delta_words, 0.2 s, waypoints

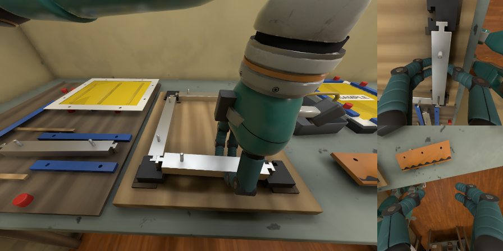R 468 47 50, 0 100 -1, 98 0 -19, 59, tips 0 -39 146, 12 38 147, -12 38 147. L 67 190 116, -4 100 5, -7 5 -100, 24, tips 0 20 144, 12 -21 145, -12 -21 146. Base. Head 12 41. Camera 247, 0 66 75, 100 0 0

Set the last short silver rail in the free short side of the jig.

R right 0 open 1t500499500i500501500m500501500 L down 1 tipright 1 close 15t500474488i500523491m500522491 E500500
